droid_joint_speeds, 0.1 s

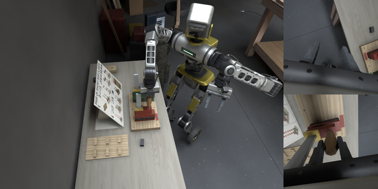R joints 125 -10 -141 62 -28 70 170, 505 22 224, 0 0 -100, -79 61 0, 33. L joints 122 79 -89 122 -90 102 61, 384 357 333, 40 14 -91, 34 -94 0, 53. Torso joints 367. Base. Camera 1073 543 1102, -47 -49 -74, -71 70 -1

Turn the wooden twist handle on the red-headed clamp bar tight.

[0.01, 0.01, 0.01, 0.02, -0.01, -0.02, -0.01, 1.00, 0.00, 0.00, 0.00, 0.00, 0.00, 0.00, 0.00, 0.52, 0.000, 0.000, 0.000, 0.00]
